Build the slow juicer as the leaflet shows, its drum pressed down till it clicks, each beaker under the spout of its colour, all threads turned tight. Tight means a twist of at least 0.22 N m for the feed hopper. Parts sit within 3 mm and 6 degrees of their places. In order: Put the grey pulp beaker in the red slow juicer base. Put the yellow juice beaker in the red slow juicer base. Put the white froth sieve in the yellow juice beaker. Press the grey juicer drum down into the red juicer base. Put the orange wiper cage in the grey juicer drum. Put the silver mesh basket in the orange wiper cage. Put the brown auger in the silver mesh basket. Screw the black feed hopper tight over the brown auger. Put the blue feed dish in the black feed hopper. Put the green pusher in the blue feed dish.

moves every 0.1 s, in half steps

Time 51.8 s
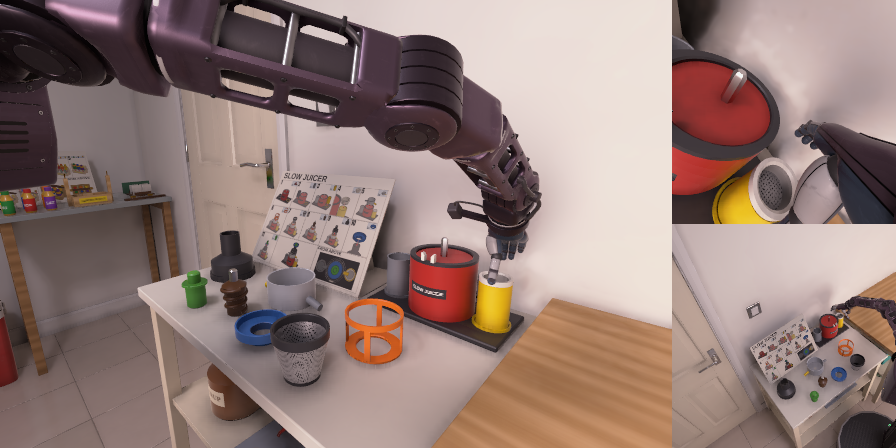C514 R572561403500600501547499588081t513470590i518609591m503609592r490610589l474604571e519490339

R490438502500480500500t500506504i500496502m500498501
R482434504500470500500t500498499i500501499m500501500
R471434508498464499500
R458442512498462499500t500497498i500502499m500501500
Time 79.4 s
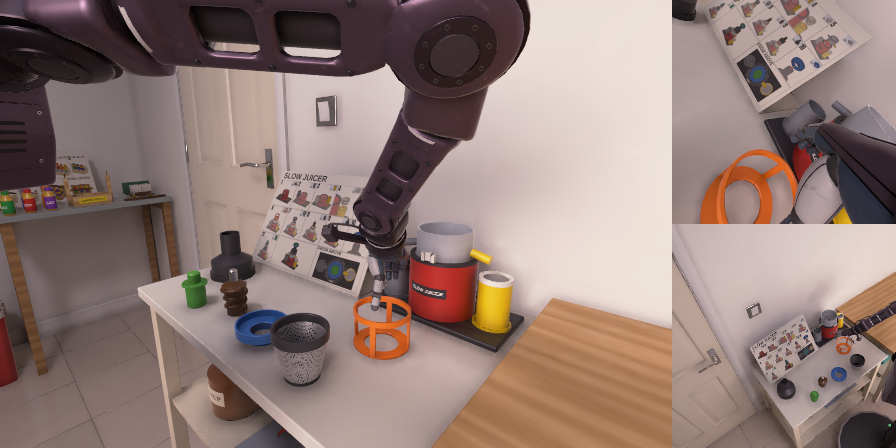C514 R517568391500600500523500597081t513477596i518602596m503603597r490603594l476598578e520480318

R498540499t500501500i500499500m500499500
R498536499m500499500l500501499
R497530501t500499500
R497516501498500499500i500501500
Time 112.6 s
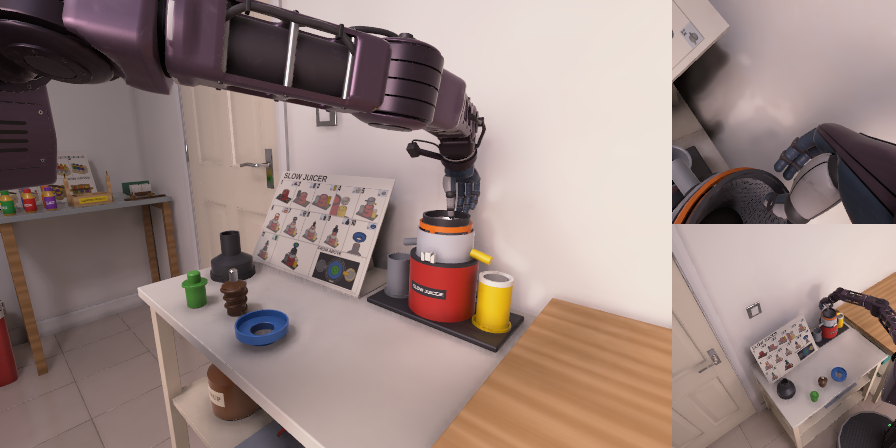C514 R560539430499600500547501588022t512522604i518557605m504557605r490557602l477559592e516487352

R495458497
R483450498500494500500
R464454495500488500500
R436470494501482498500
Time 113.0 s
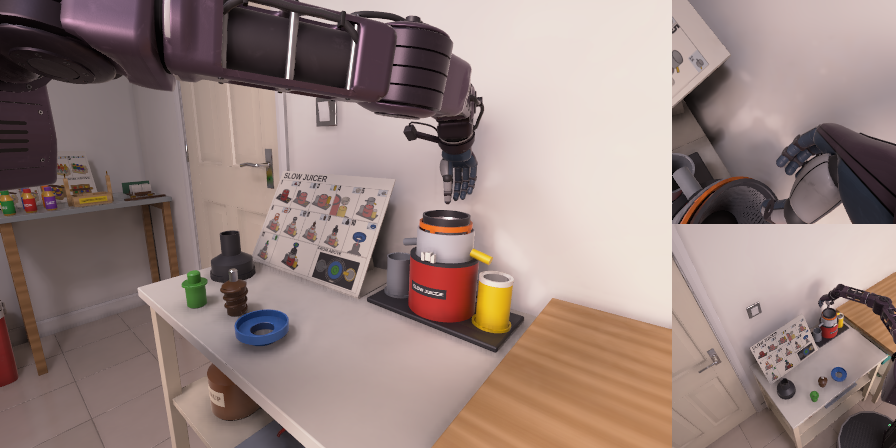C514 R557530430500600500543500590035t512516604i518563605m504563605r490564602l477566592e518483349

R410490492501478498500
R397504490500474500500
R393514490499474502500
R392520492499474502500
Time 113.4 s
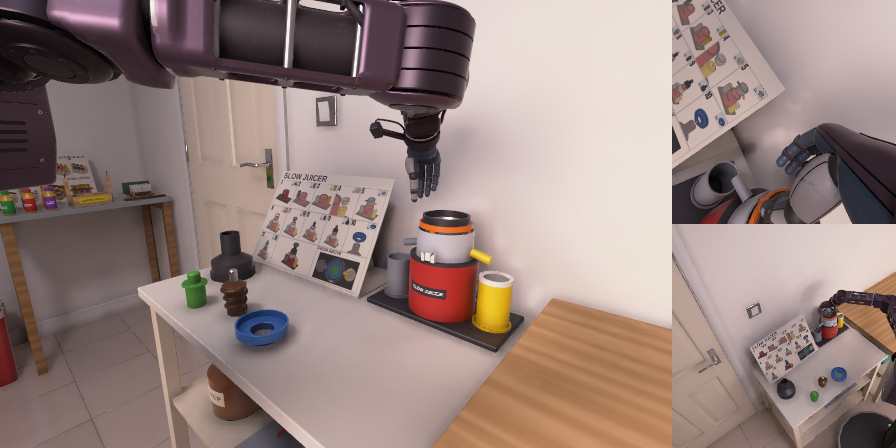C514 R537530428501600500527499596036t512515604i518564605m504564605r490564602l477566592e520483339

R390524491499472502500
R393526490499474502500
R393528490499474502500e500502496
R394530493499472502500
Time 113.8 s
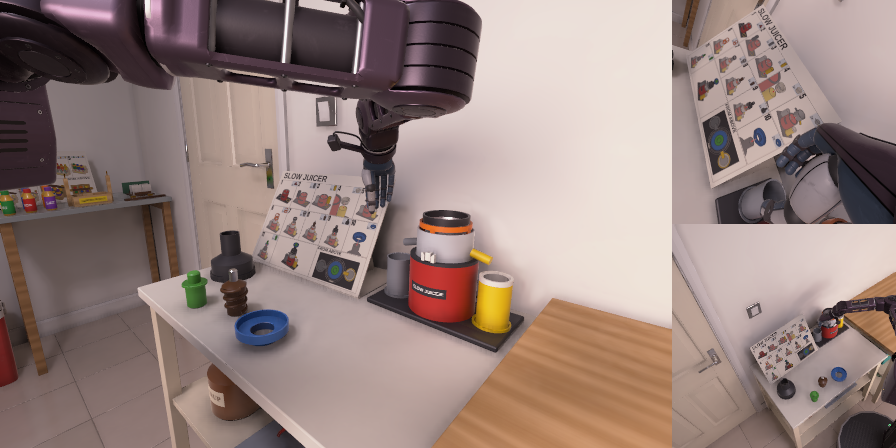C514 R514535426501600500508500600036t512515604i518564605m504564605r490564602l477566592e520483337

R394530493499472502500
R395532491499474502500
R396530492502474501500
R396530492500474500500
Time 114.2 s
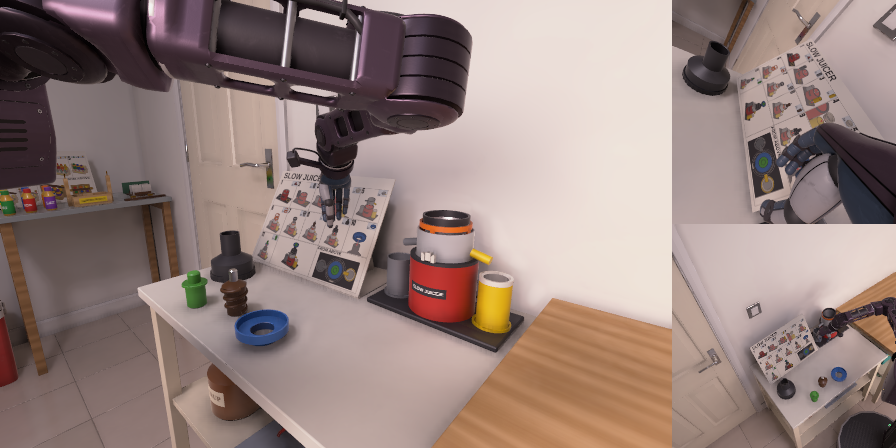C514 R492542424500600500488500599036t512515604i518564605m504564605r490564602l477566592e519487340

R396530492499474502500
R396530492499474502500
R396530492500474500500e484528539
R396530492500474500500e483526543
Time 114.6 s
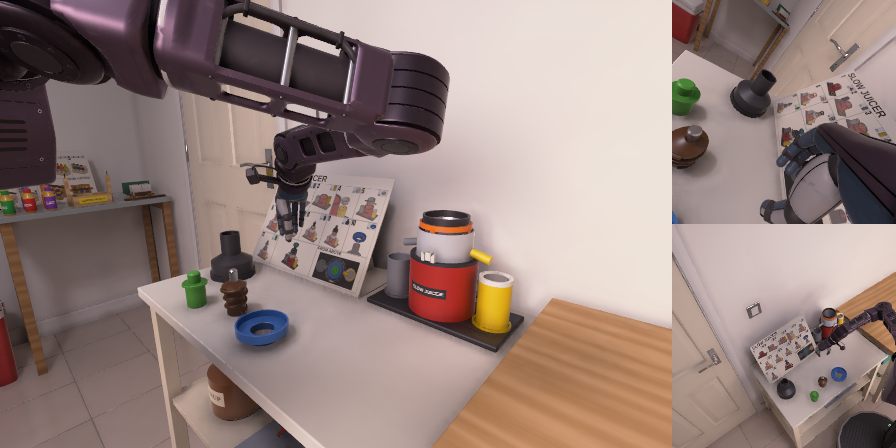C514 R470549423500600500469500595036t512515604i518564605m504564605r490564602l477566592e516493347

R396528492500474500500
R403528491500474500500
R412526491500478500500
R432520492500484500500
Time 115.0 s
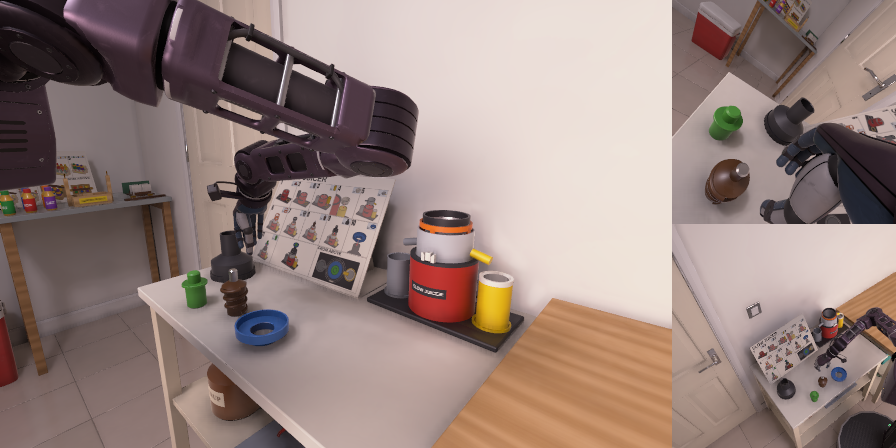C514 R449555421500600500452500588036t512515604i518564605m504564605r490564602l477566592e511500357

R453512496500488500500
R476506499
hold
hold
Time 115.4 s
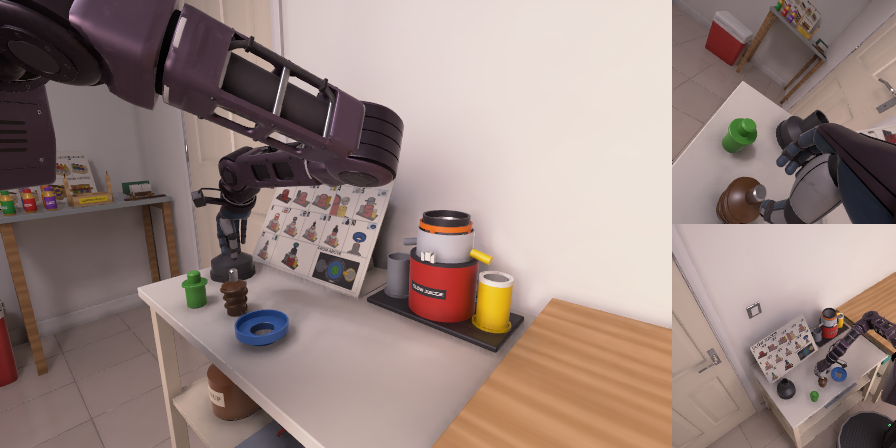C514 R443557420500600500447500585036t512515604i518564605m504564605r490564602l477566592e508503360

hold
hold
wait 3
R500518500t501503500i500499500m500499500r500498500l500498500
R500536500t501508499i499496500m500498500
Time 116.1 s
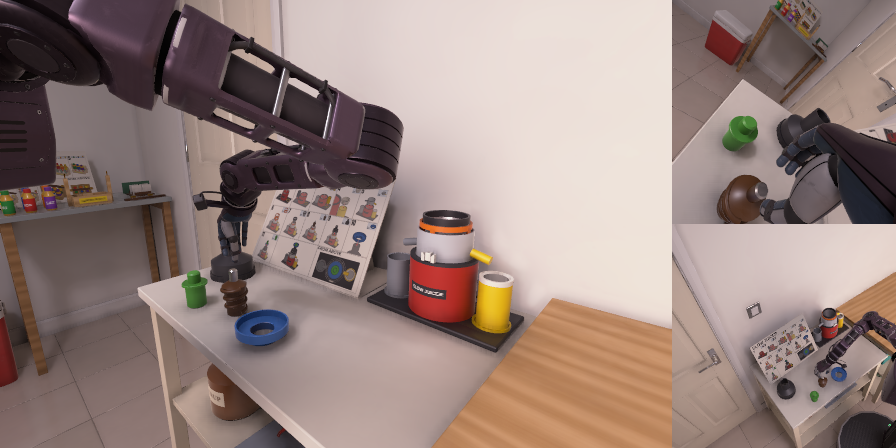C514 R444559421500600500448500585034t512516604i518563605m504563605r490563602l477565592e508504360

R498542499t501503500i500499500m500499500
R497538501t501508499i500496500m500498500
R498534499501500503500t500497501i500501500m500499500
R498530499
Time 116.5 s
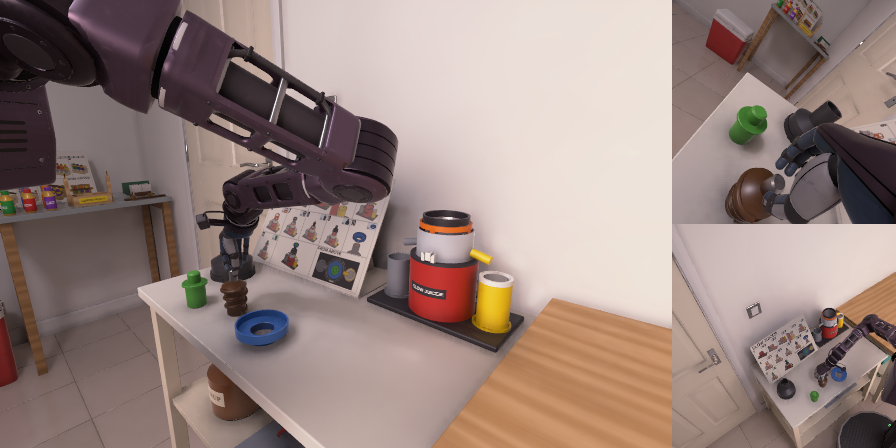C514 R443567421500600500447500585026t513522604i518560605m504561605r490562602l477564592e506508359

R498518499500500500500t499495501
hold
R498500499
Rt500505500i500496500m500495500r500495500l500495500
hold
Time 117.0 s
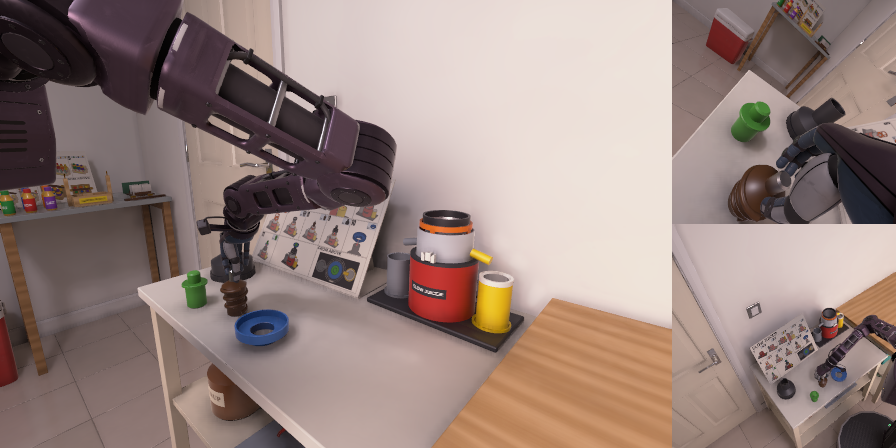C514 R444569421499600500447500585032t513517605i518562605m504561605r490562602l477564592e506509359

Rt500506500i500496500r500495500l500495500
Rt500505500i500495500m500495500r500495500l500495500
Rt500504500m500495500r500495500l500495500
Rt500504500i500495500r500495500l500494500
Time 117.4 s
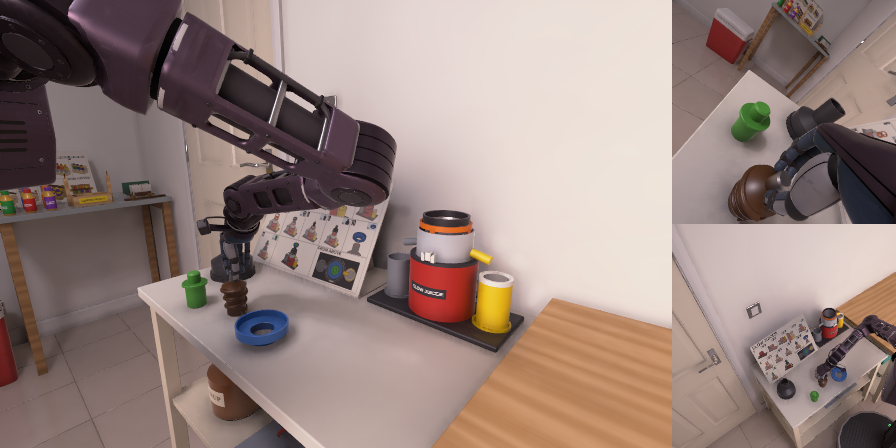C514 R444569421499600500447500585019t513524605i518556605m504555605r490555602l477557592e506509359

Rt500505500i500495500m500495500r500495500l500494500
Rt500505500i500495500m500495500r500495500l500494500
Rt500500499i501500500m500497500r500495500l500494500
Rt500507498i500497499m500499499l501498500
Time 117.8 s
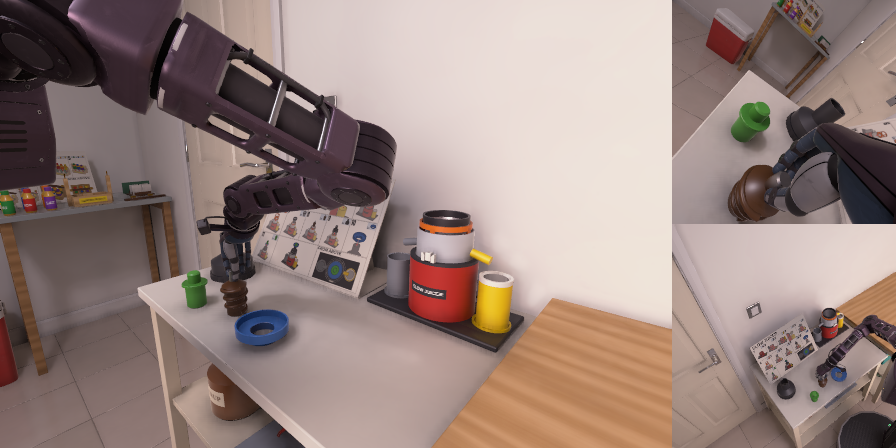C514 R444569421499600500447500585013t513526605i518553606m504551606r490549602l476550592e506509359

Rt501513496i500495498m500499498
hold
Ri499494499m500497499l500499500
Rt501510497i499493498m500496499
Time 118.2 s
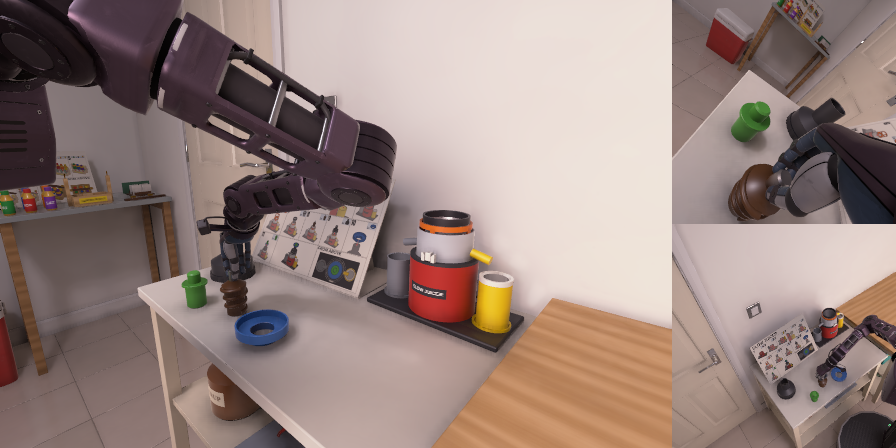C514 R444569421499600500447500585011t513529604i518553605m503552605r490547602l477549592e506509359

hold
hold
R498480499t501511496
R498458499i500492497
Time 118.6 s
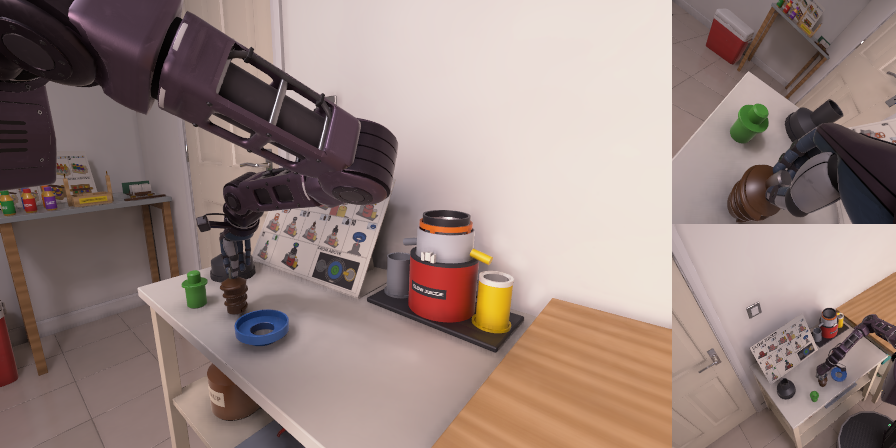C514 R444566421499600500447500585011t513528604i518553606m503551605r490547602l477547592e506508359

R503438499500506500500t501512496m500496498
R512426499500512500500t501513496e519462498
R531418500501518498500t501514495i499491497m500495498
R555414501499522497500
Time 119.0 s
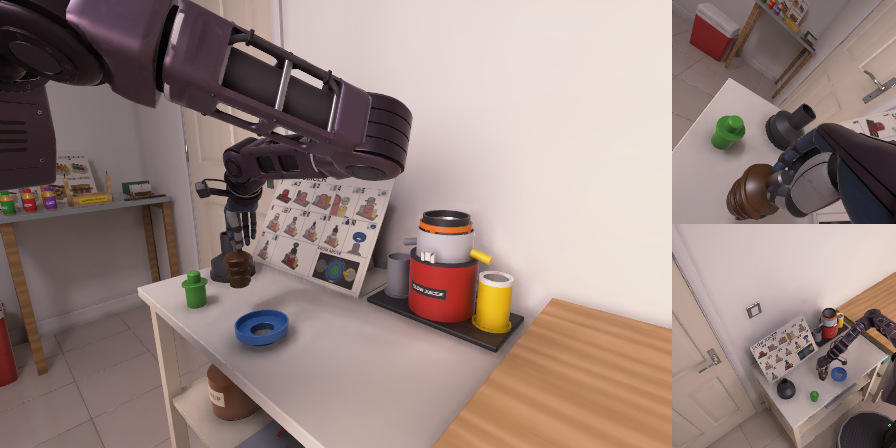C514 R449551421500600500456500590010t513529604i518553605m503551605r490547602l477547592e510501358

R572418499498524499500
R581428499500524500500
R589436498500524500500
R592442500500524500500
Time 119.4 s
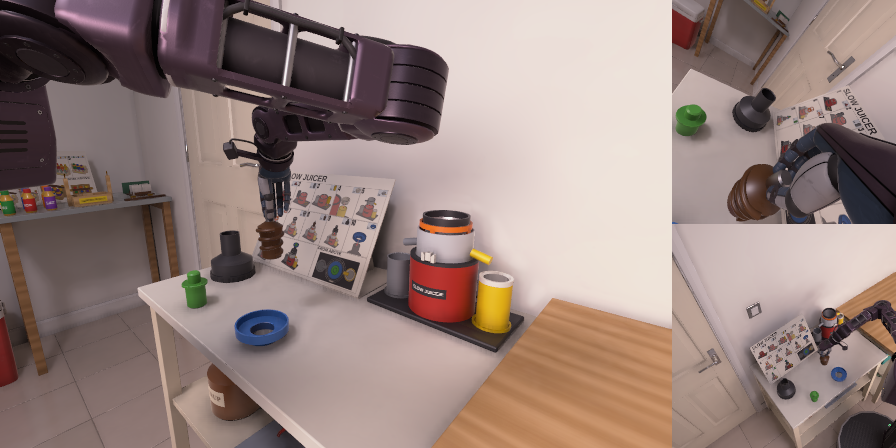C514 R467536421500600500473500596010t513529604i518553605m503551605r490547602l477547592e517490348

R597446500500526500500
R598450501500526500500
R599454499498524499500
R599454499499524497500
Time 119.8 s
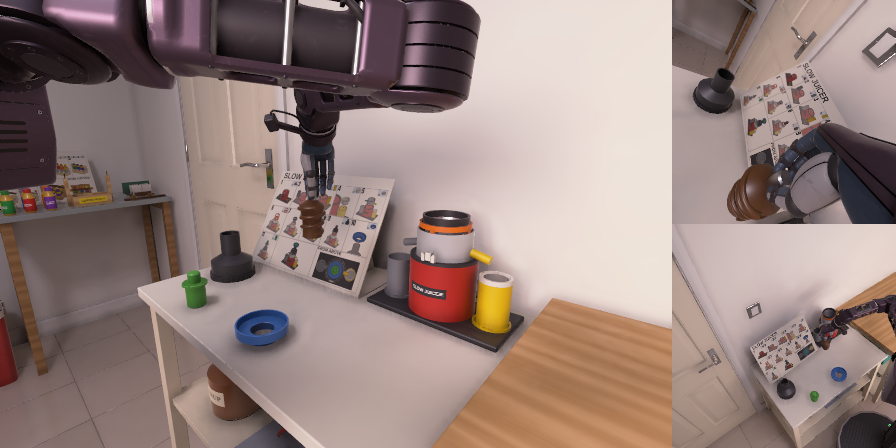C514 R486526421499600500490500599010t513529604i518553605m503551605r490547602l477547592e520483338

R599458499501524498500
R601458500500526500500
R604460499500526500500
R603462501501524498500
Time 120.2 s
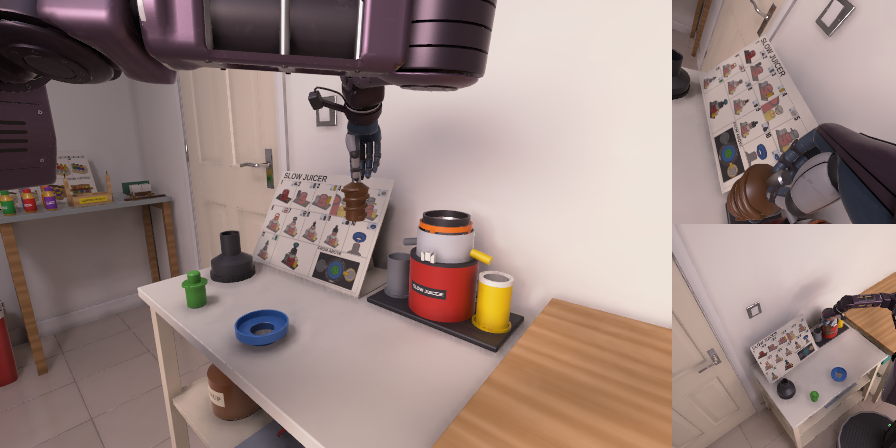C514 R512517421499600500510500599010t513529604i518553605m503551605r490547602l477547592e521479332

R603462501501524498500
R601466500499526497500
R604468499499526497500e502488510
R601472500501524498500
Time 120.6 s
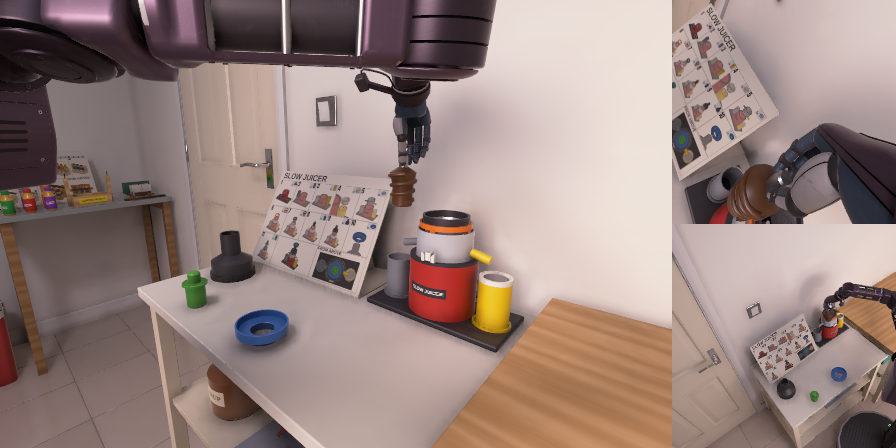C514 R535510421500600500528500596010t513529604i518553605m503551605r490547602l477547592e521477332

R601482500501524498500
R592496500500522500500
R567516501501518498500
R540536500499514497500
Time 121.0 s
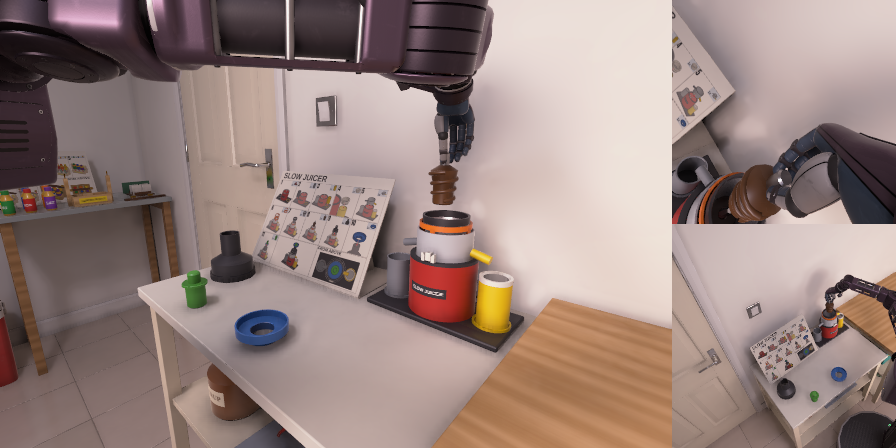C514 R552511421499600500542500591010t513529604i518553605m503551605r490547602l477547592e521477337

R514550498
R503556499
R498552499
R496542500
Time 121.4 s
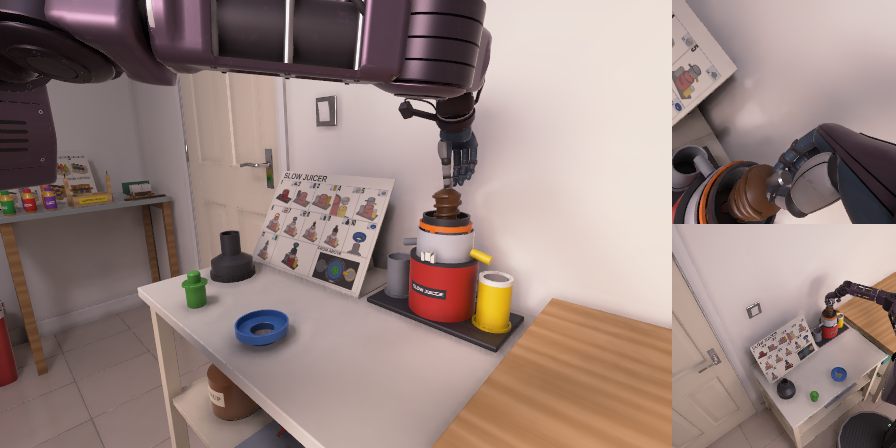C514 R554523421500600499544501590010t513529604i518553605m503551605r490547602l477547592e520480337

R496522500
hold
R496498498
hold
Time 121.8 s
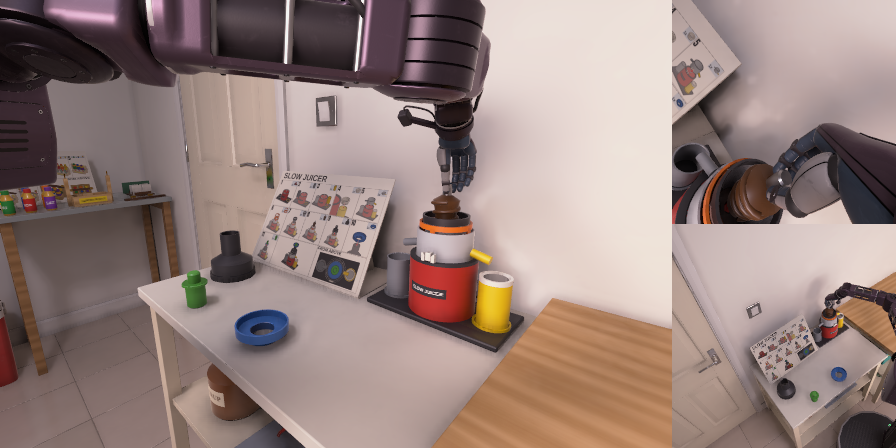C514 R553525421500600500544500590010t513529604i518553605m503551605r490547602l477547592e520481337

hold
hold
R498498499502502501500
R497500496502506501500
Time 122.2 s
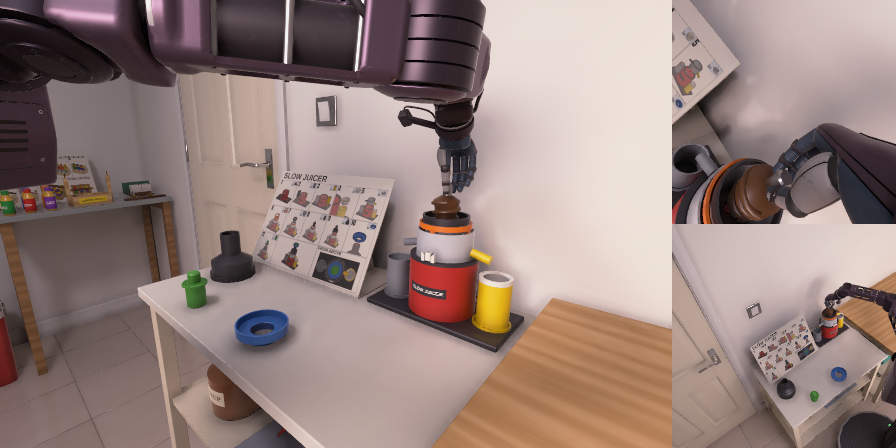C514 R554525421499600500545500589010t513529604i518553605m503551605r490547602l477547592e520481337

R498502495502506501500
R496502495504506502500
R495504497504506502500
R496506498
